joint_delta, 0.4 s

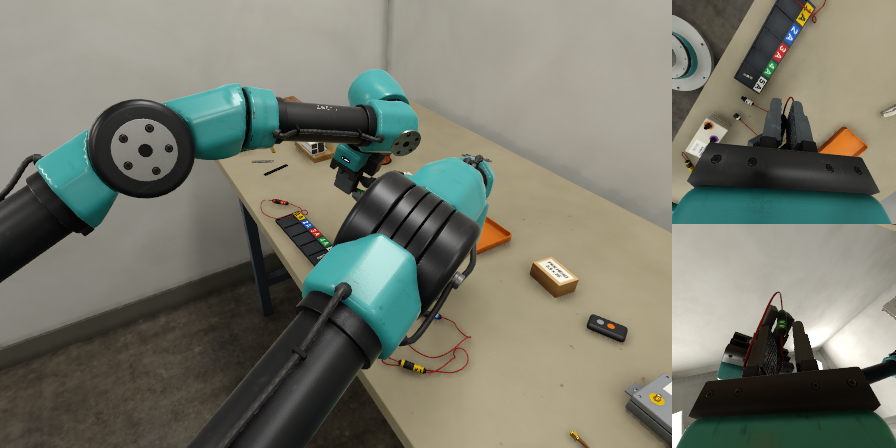R joints 1 68 48 72 83 -154, 787 -38 155, -1 100 1, -78 0 -63, 23. L joints -25 72 44 -36 85 -55, 796 6 157, 1 35 -94, 100 0 1, 11. Camera 165 -393 600, 67 46 -59, 54 -84 -4

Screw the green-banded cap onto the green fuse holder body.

R500500503497500390477 L500500500500500500489
